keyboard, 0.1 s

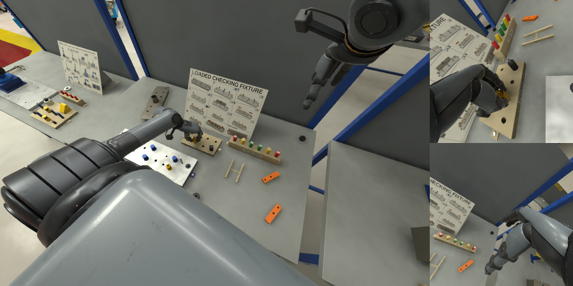R 243 241 314, 0 100 0, 55 0 83, 96, tips 17 -13 122, 29 106 123, 6 107 125, -18 107 121. L -110 672 466, 0 100 0, -97 0 -26, 13, tips 17 -33 123, 25 -63 125, 6 -62 124, -13 -40 62. Base. Camera 728, 0 83 55, 100 0 0

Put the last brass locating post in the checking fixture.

L> a6 r16 s1 x13
